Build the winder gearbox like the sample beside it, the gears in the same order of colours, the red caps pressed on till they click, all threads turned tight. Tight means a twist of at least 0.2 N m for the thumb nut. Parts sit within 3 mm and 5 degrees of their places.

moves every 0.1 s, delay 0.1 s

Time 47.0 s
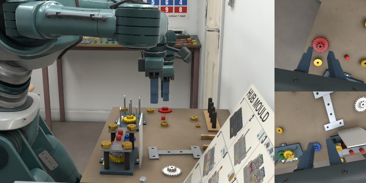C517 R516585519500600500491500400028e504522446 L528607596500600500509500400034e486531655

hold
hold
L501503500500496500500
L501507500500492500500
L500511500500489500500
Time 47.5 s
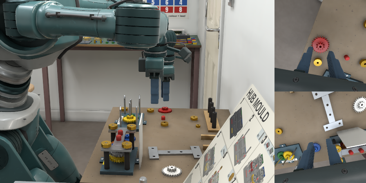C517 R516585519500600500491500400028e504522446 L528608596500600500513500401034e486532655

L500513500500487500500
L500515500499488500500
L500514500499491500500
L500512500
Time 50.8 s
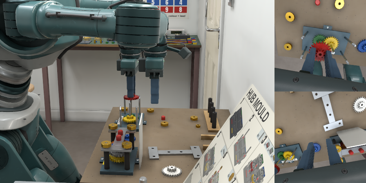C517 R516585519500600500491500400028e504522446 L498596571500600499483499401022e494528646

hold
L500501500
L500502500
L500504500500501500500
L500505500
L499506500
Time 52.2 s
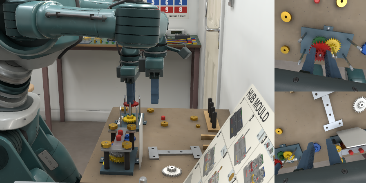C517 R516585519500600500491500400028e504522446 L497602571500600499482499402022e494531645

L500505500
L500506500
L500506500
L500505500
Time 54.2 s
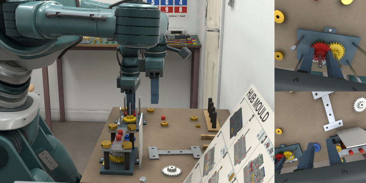C517 R516585519500600500491500400031e503522445 L497610571500600499482499402028e493536644

R505513477 L502471501
R507519467501500502500 L504461504
R508521462501500503500 L513460511501498500500
R509522459500500502500 L523464520501495500500
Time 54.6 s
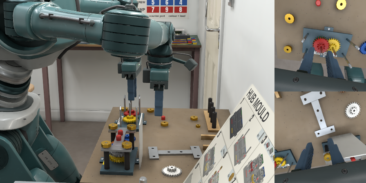C517 R519593505496600501491500400034e496525435 L500594574500600500483500401028e492527648

R510523458500500502500e478503478 L532473527500494500500
R509524458500500502500 L537481531500493501500
R509522460500500502500 L538484533500493501500
R508520464500500502500 L538484533500493500500e489489511
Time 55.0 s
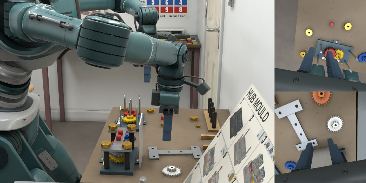C517 R523603487493600501491500400034e486528427 L516584586499600499494499400028e486522656

R506514475 L538484532500493499500
R503508485499500501500 L537485532500493499500
R502504493 L536485531501494500500
R501501498500500500500 L532486527501495500500
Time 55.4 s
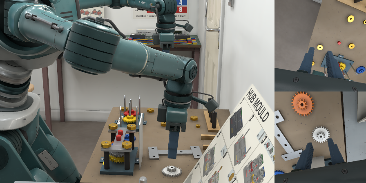C517 R525607479491600501491500400034e483528424 L532577601500600499504499400028e483518658

L523490520500496500500
L515494513500497499500
L507497506
hold
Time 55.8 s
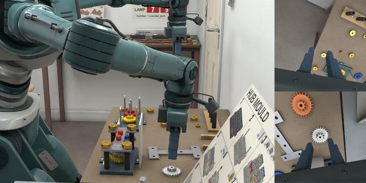C517 R525607479492600501491500400034e483528424 L540574607500600499508499400028e483518658

hold
hold
R500502500500504500500
R500505500500508500500
R500508500500511500500
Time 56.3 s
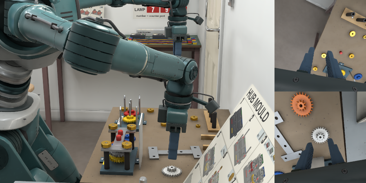C517 R525608479492600501487500401034e483529424 L540574607500600499508499400028e483518658

R500509500500514500500
R500509500500516500500
R500509500500515500500
R500511500500512500500
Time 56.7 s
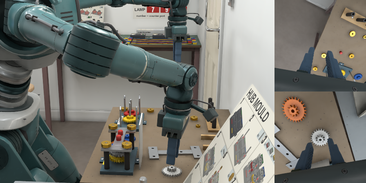C517 R525611479492600503468500405034e483530424 L540574607500600499508499400028e483518658

R500512500500508500500
R499510500500504500500
R500508500500501500466
hold
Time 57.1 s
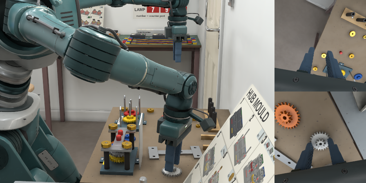C517 R525616479492600503456500410033e484533425 L540574607500600499508499400028e483518658

hold
hold
hold
R500493499
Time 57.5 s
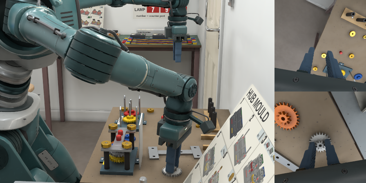C517 R525617479492600503456500410022e484533425 L540574607500600499508499400028e483518658

R500485499
R500472500 L500500500
R500460501
R499453500
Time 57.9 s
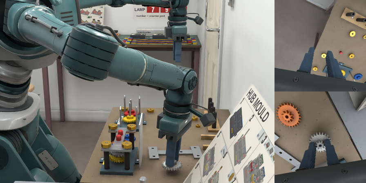C517 R525608479493600504456500410022e481529423 L540574607500600499508499400028e483518658

R499451501e495481495
R498451507
R495455515
R490472529500497500500
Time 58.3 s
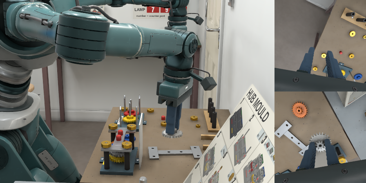C517 R524586481493600504456500410022e481521422 L540574607500600499508499400028e483518658

R486488542500494500500
R484499549500494500500
R484503550500494500500e530498526
R484504549500494500500
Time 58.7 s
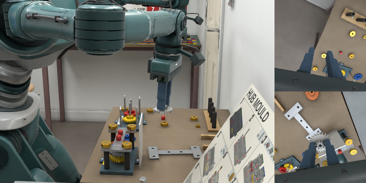C517 R518581499493600503463500407022e492520432 L540574607500600499508499400028e483518658

R484504549500495500500
R484504549501495500500
R484504548501495500500
R484504548501495500500
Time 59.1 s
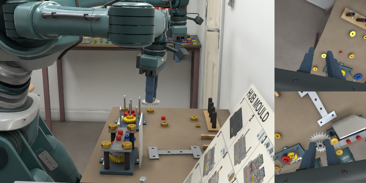C517 R512583518493600502470499405022e502521444 L540574607500600499508499400028e483518658

R485504549500494500500e523502547
R485504549500494500500e519500549
R484504549501494500500
R484505547501494500500
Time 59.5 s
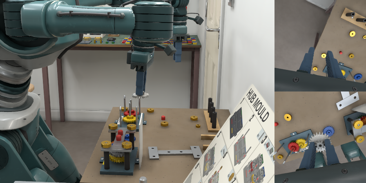C517 R504585543492600501480499402022e514522471 L540574607500600499508499400028e483518658

R485507545500494500500
R488515536500496500500
R492523525501498500500
R496523513
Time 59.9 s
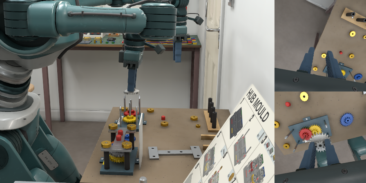C517 R498590561492600500487499401022e515527488 L540574607500600499508499400028e483518658

R499517505
R500509501
hold
hold
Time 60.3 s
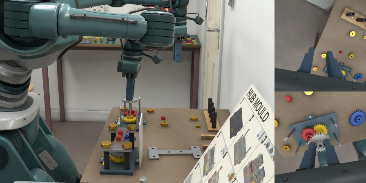C517 R497596563492600501487500401022e515530490 L540574607500600499508499400028e483518658

hold
R500501500
R500503500500499500500
R500504500
R500505500
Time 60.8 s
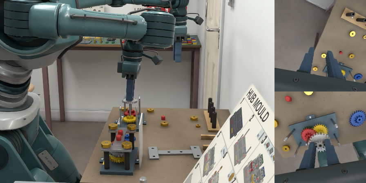C517 R497597563492600501488500401022e515530490 L540574607500600499508499400028e483518658

R500505500
R500505500
R500506500
R500506500
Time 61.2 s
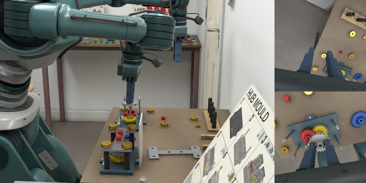C517 R497600563492600501488500401022e515532490 L540574607500600499508499400028e483518658

R500505500
R500505500
R500506500
R500506500
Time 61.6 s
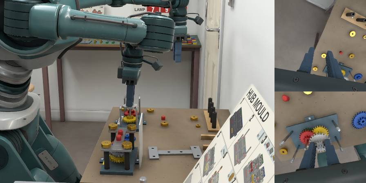C517 R497602563492600501488500401022e515533490 L540574607500600499508499400028e483518658

R500505500
R500505500
R500506500
R500506500
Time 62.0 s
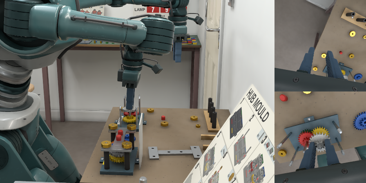C517 R497604563492600501488500401022e514534490 L540574607500600499508499400028e483518658

R500505500
R500505500
R500506500
R500506500
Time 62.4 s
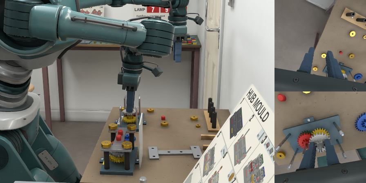C517 R497607563492600501488500401022e514536490 L540574607500600499508499400028e483518658

R500505500
R500503500
R500502500500500500510
R500501500500500500506
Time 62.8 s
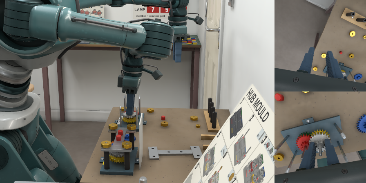C517 R497609563492600501488500401022e514536491 L540574607500600499508499400028e483518658

hold
hold
hold
hold
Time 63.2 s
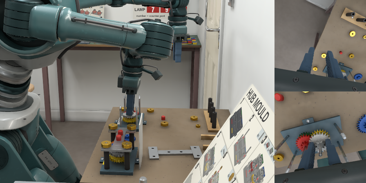C517 R497609563492600501488500401028e514536491 L540574607500600499508499400028e483518658

hold
hold
R500493500
R501484499
R502471498
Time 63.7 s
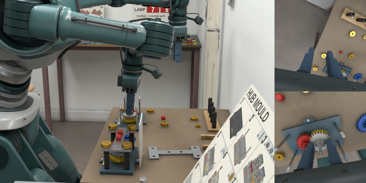C517 R497607563492600501488500401028e514536491 L540574607500600499508499400028e483518658

R503463494
R512469480
R521482466499500499506
R525496459499499499500
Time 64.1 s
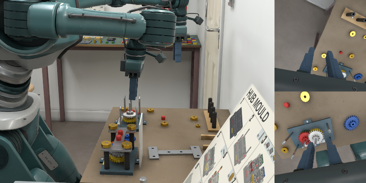C517 R501594557493600501488500401028e515528485 L540574607500600499508499400028e483518658

R526505456500499499500
R527509456
R527510456499500499500
R527510456499500498500
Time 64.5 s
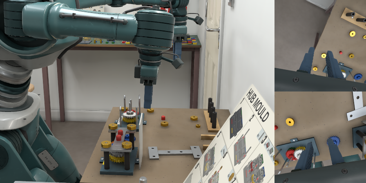C517 R514596535494600500489500401034e511527461 L540574607500600499508499400028e483518658

R527510456e485498464
R527510456500499499500e485496469
R527509456500499499500e484498471
R527509456499500498500
